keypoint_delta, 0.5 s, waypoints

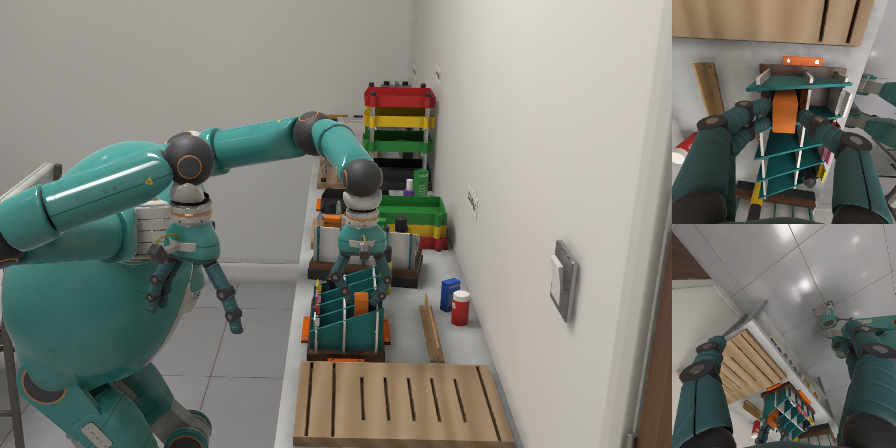R -200 539 1133, 0 100 0, -87 0 50, 126, tips 0 -75 145, 12 74 146, -12 74 146. L 63 653 1461, 3 100 -1, -100 3 2, 29, tips 0 24 145, 12 -22 147, -12 -22 147. Base. Camera 754, 1 33 94, 100 -2 0

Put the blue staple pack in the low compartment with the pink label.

Rt500500500i500500500m500500500 L501475503495501501504501499t500500500i500499500m500499500 B500500500
